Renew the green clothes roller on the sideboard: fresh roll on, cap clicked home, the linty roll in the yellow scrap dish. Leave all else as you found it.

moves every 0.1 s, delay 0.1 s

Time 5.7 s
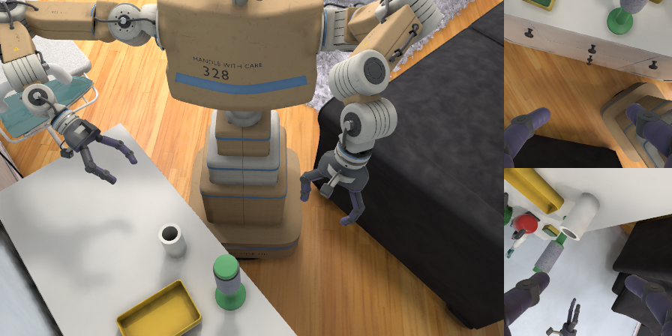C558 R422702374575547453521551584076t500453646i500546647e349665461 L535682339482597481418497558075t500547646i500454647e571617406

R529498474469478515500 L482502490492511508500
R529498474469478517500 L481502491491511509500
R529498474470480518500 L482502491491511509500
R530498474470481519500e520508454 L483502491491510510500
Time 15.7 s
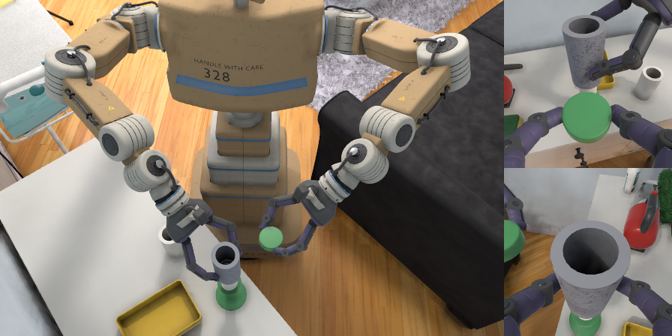C558 R485688314559561448434500425046t500469646i500531647e408643396 L509687326430560462452500588039t500527645i500472646e593638399

R482471495500506500500
R470500490500511500500
R462523487500514500500
R459531487500515500500
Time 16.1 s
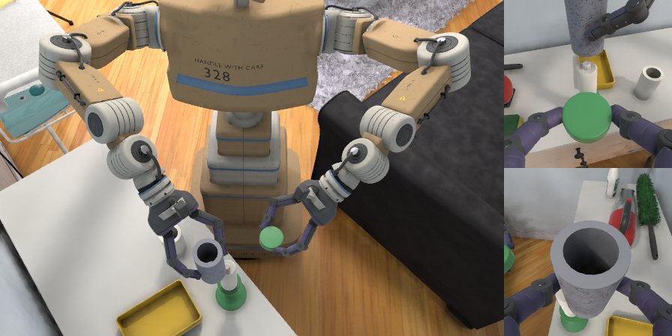C558 R476682311552562441425500433046t500469646i500531647e407637398 L509687326430560462452500588039t500527645i500472646e593638399

R461531488500515500500
R461532488500515500500
R463533488500515500500
R464535488499514500500
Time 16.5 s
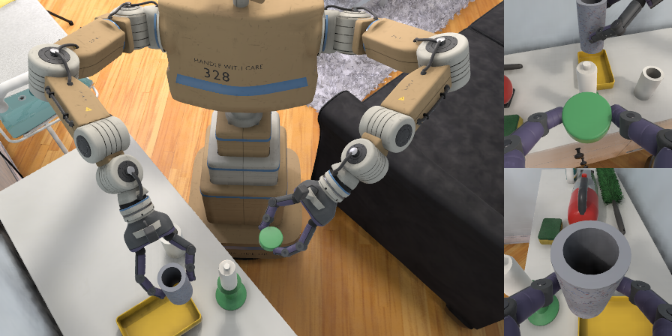C558 R459695305539562432413500451046t500469646i500531647e399644398 L509687326430560462452500588039t500527645i500472646e593638399

R467539489499513500500
R472543491500510500500
R481547494500507500500
R490549498500504500500
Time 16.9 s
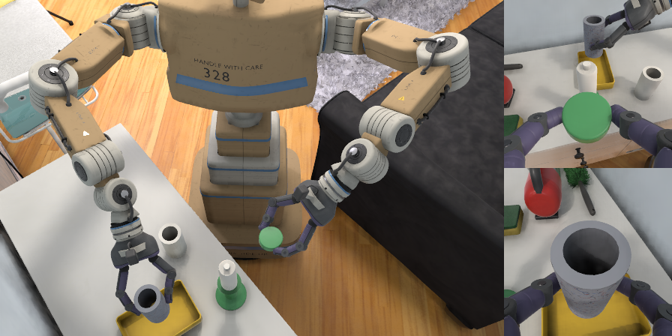C558 R446713300527562426406500466046t500469646i500531647e396653396 L509687326430560462452500588039t500527645i500472646e593638399

R497545501499502500500
R499537502
R500527502
R500518502
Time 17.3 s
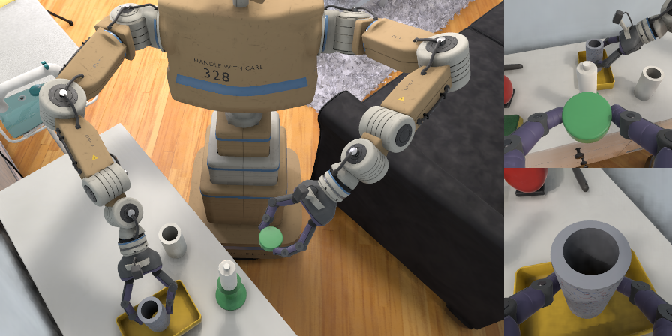C558 R444732299525562425405500468046t500469646i500531647e396665394 L509687326430560462452500588039t500527645i500472646e593638399

R500510502
hold
R500500501
hold
hold
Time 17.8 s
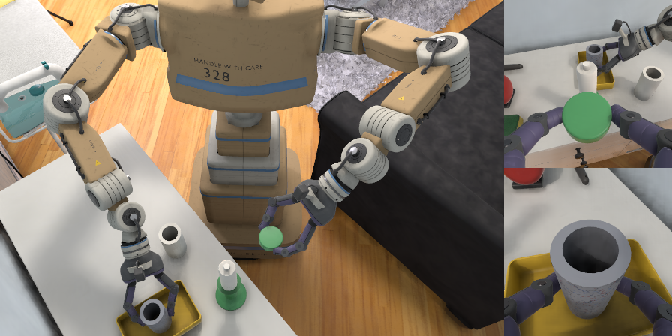C558 R444735299525561425405500468046t500469646i500531647e397668394 L509687326430560462452500588039t500527645i500472646e593638399

Rt500502500i500496499
Rt500501500i500499500
Rt500498500i500502500
Rt500496500i500504500
Rt500493500i500507500
Rt500493500i500507500
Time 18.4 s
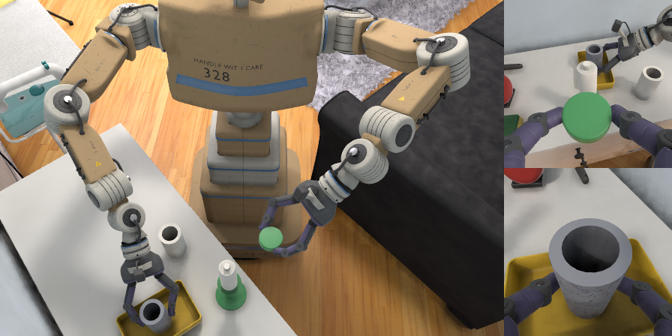C558 R444736299525561425405500468050t500466646i500533647e397669394 L509687326430560462452500588039t500527645i500472646e593638399

Ri500505500
Rt500498500i500502500
R500496502t500493500i500507500
R499489504
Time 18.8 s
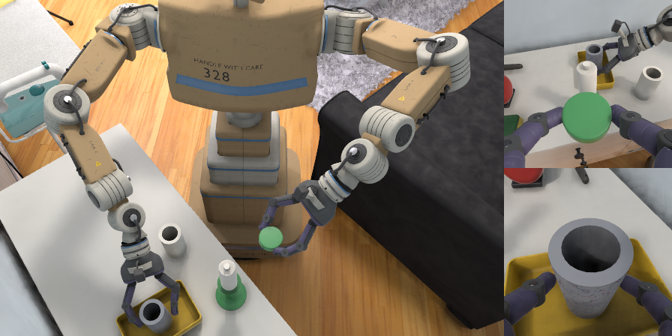C558 R444736299525561425405500468063t500460646i500540647e397668394 L509687326430560462452500588039t500527645i500472646e593638399

R498479506
R498467509
R498459513
R501455518
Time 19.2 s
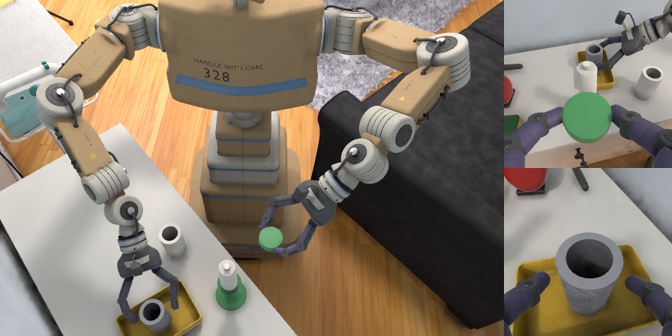C558 R444726302525561425405500468075t500453646i500546647e392660396 L509687326430560462452500588039t500527645i500472646e593638399

R507461523
R517477532
R522494540
R516503547e495491505
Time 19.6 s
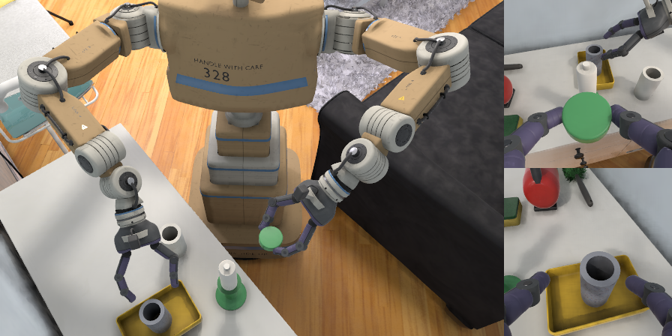C558 R447714310525561425405500468076t500453646i500546647e389653399 L509687326430560462452500588039t500527645i500472646e593638399

R505505551e489493508
R497505553
R493505552
R492504549
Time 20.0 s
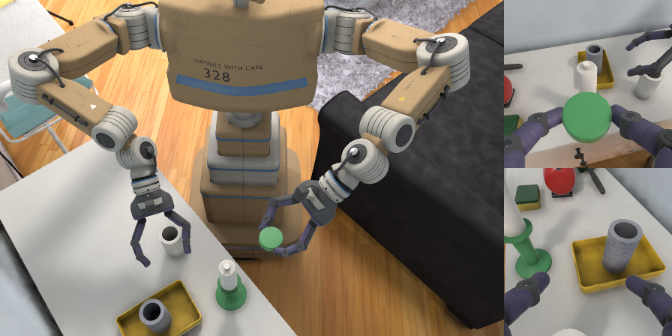C558 R450716333525561425405500468076t500453646i500546647e382650404 L509687326430560462452500588039t500527645i500472646e593638399

R492504543
R494503531
R496502521
R499500511
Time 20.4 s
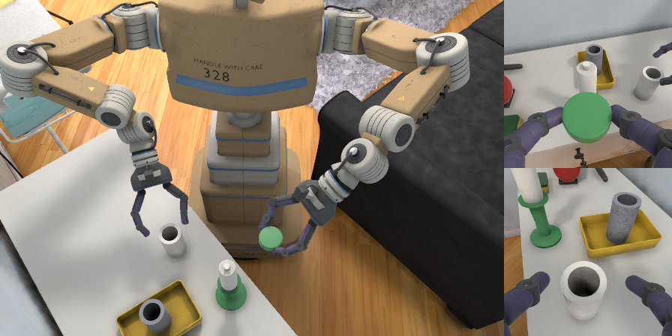C558 R447718347525561425405500468076t500453646i500546647e379650407 L509687326430560462452500588039t500527645i500472646e593638399

hold
hold
R500499501
R500501500
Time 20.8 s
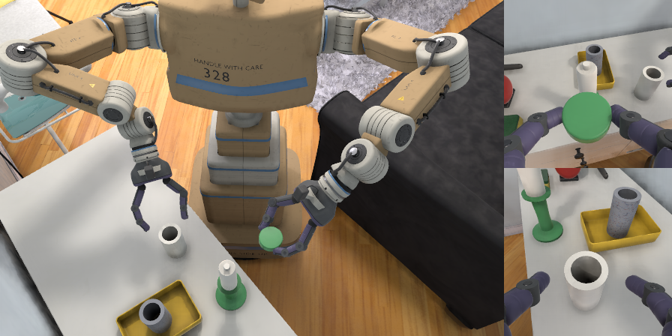C558 R447718350525561425405500468076t500453646i500546647e379650407 L509687326430560462452500588039t500527645i500472646e593638399

R502507499
R503514496
R504522493
R504526492t500505500i500495500e502523493
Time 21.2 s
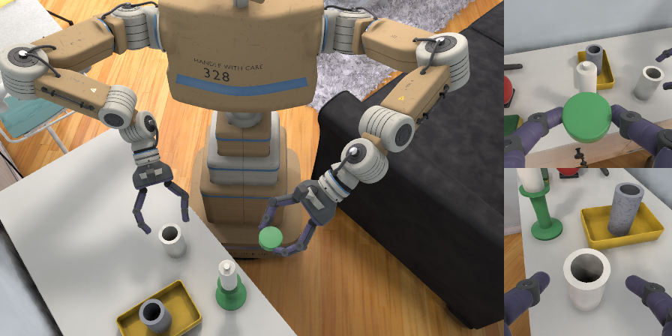C558 R447721349525561425405500468076t500453646i500546647e379653406 L509687326430560462452500588039t500527645i500472646e593638399

R503526493e502521495
R503522495t500505500i500495500e502519497
R502518496t500501500i500499500e500518497
R502513498t500504500i500494500 Li500544479
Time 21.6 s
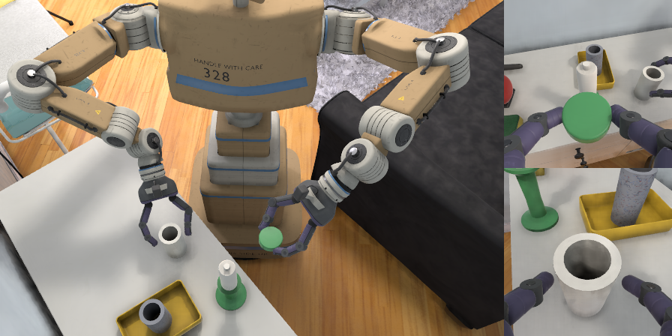C558 R449733345525562425405500468066t500458646i500541647e380663403 L509687326430560462452500588039t500527645i500472646e593638399

R501506500t500501500i500499500
Rt500504500i500494500
Rt500501500i500499500
Rt500505500i500495500
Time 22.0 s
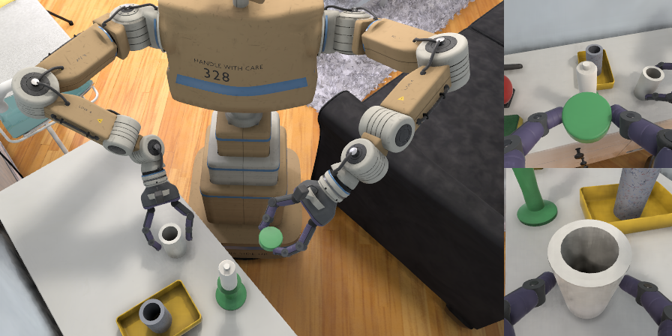C558 R449736344525561425405500468061t500460646i500539647e380665403 L509687326430560462452500588039t500527645i500472646e593638399

Rt500505500i500495500
Rt500505500i500495500
Rt500505500i500495500
Rt500501500i500498500
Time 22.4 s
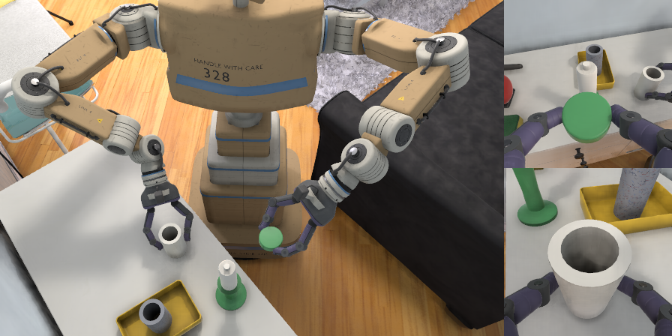C558 R449736344525561425405500468051t500466646i500534647e380665403 L509687326430560462452500588039t500527645i500472646e593638399

Rt500503499i500494499
R500496500
R500488501t500504499i500494499
R500480501
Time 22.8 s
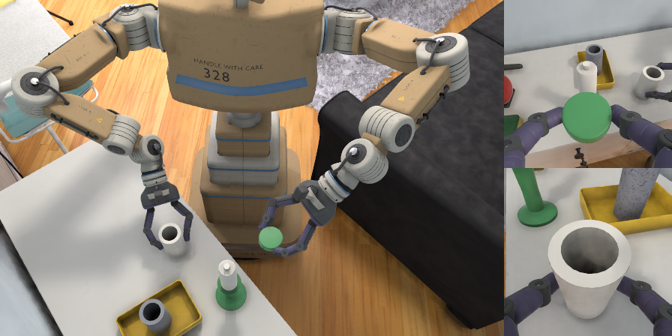C558 R449736344525561425405500468049t500466646i500532647e380664403 L509687326430560462452500588039t500527645i500472646e593638399

R501478501
R501481501
R500488501
hold
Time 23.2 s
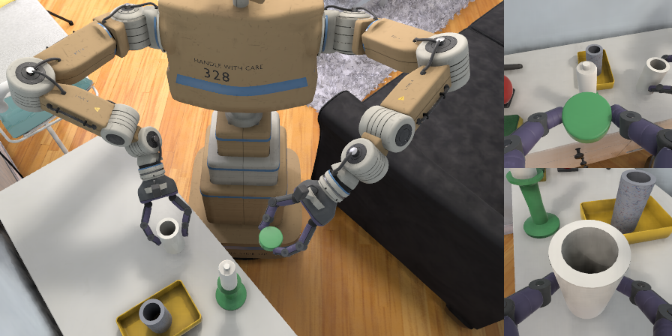C558 R449728344525561425405500468049t500467646i500532647e380658404 L509687326430560462452500588039t500527645i500472646e593638399

hold
R501489501
R501478501
R501465502
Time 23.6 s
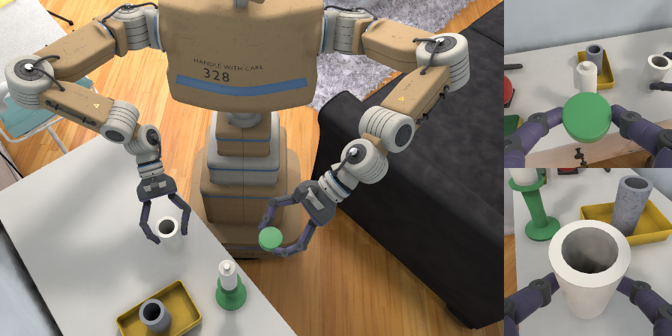C558 R449725344525561425405500468049t500467646i500532647e380657404 L509687326430560462452500588039t500527645i500472646e593638399

R500454501
R500447501e504462511
R500445501e504462514
R501443501
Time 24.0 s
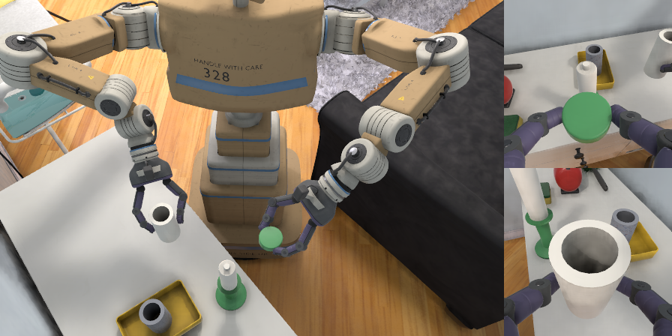C558 R449703344525561425405500468049t500467646i500532647e381640409 L509687326430560462452500588039t500527645i500472646e593638399

R501443501
R500442501
R501444500
R508447494500497501500
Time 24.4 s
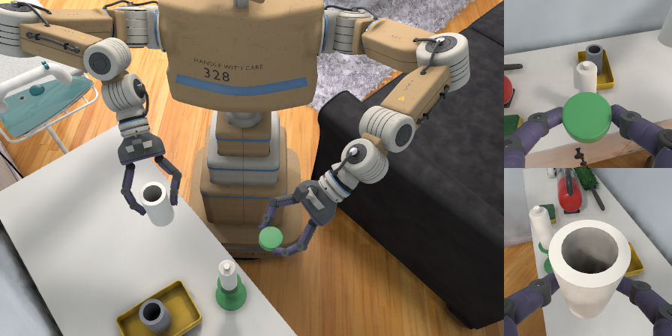C558 R449683344525561425405500468049t500467646i500532647e382631414 L509687326430560462452500588039t500527645i500472646e593638399

R517455487500493501500e513485502
R528470477500488500500e517494491
R536486470500484500500e521505481
R540496466499482500500e525511475
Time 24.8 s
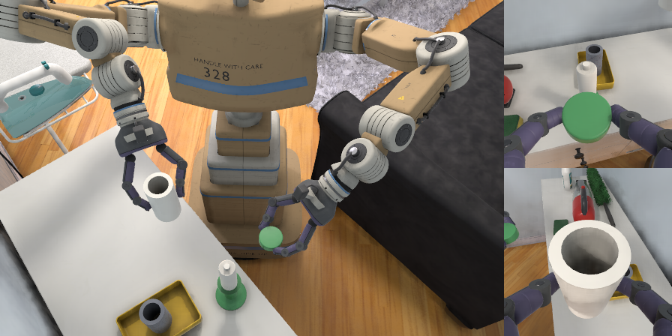C558 R458668337534562429410500457049t500467646i500532647e386625416 L509687326430560462452500588039t500527645i500472646e593638399

R542499465499482499500
R542501466499482499500
R539505468499483500500
R533516473499486500500
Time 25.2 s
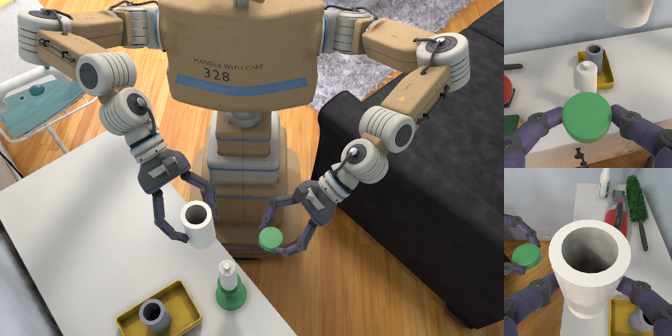C558 R478668321553563443426500433049t500467646i500532647e404630403 L509687326430560462452500588039t500527645i500472646e593638399

R525527479499489499500
R513529489499494499500
R504522497
R500512501
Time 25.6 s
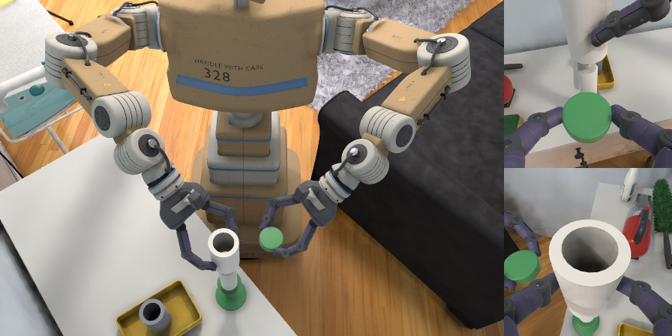C558 R485678315559562448434500425049t500467646i500532647e410637398 L509687326430560462452500588039t500527645i500472646e593638399

hold
R499500501499500500500
hold
R499500501
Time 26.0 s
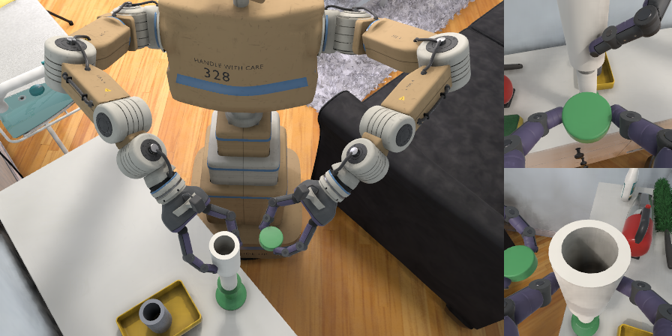C558 R485680315559562448434500425049t500467646i500532647e410638397 L509687326430560462452500588039t500527645i500472646e593638399

R499505501
R498510501
R498512501
R499511501
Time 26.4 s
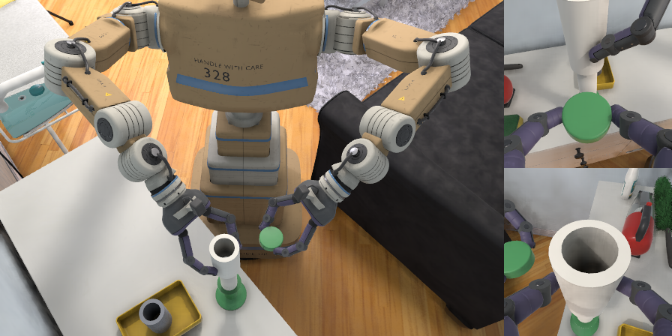C558 R485683314559562448434500425049t500467646i500532647e409639397 L509687326430560462452500588039t500527645i500472646e593638399

R500510502
R500512502
R499516501
R499522501
